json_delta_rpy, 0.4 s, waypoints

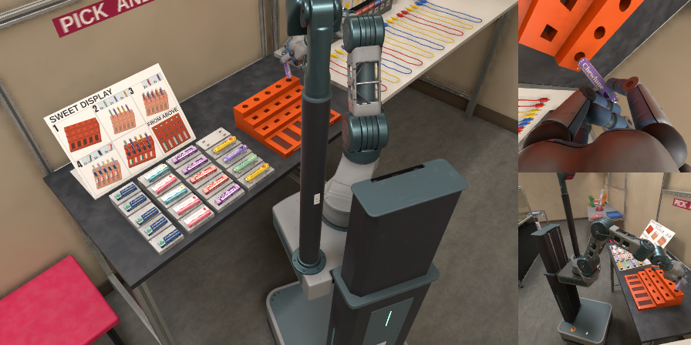R 731 -79 1029, 63 31 -71, 64 30 71, 0, tips 0 23 127, 17 0 161, 0 -18 95, -17 0 161. Base. Camera -615 425 1875, 68 -18 -71, -31 -95 -6

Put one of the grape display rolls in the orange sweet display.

{"arm": {"position": {"x": 0.3, "y": 0.1, "z": -2.9}, "rotation": {"roll": 0.0, "pitch": -0.3, "yaw": -0.1}, "thumb": {"thumb_x": 0.0, "thumb_y": 6.7, "thumb_z": -7.2}, "index": {"index_x": -17.5, "index_y": 0.0, "index_z": -8.7}, "middle": {"middle_x": 0.0, "middle_y": -5.2, "middle_z": 0.3}, "ring": {"ring_x": 17.5, "ring_y": 0.0, "ring_z": -8.7}}}
